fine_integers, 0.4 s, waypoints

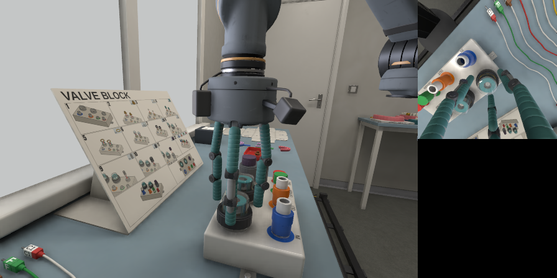R 538 227 91, -1 0 -100, 0 100 0, 68. Camera 496 542 269, 27 -94 -22, -96 -28 3
53767,22662,9104,47,-31300,37,6774

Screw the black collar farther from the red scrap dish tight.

53791,22665,7531,37,-31298,36,6778
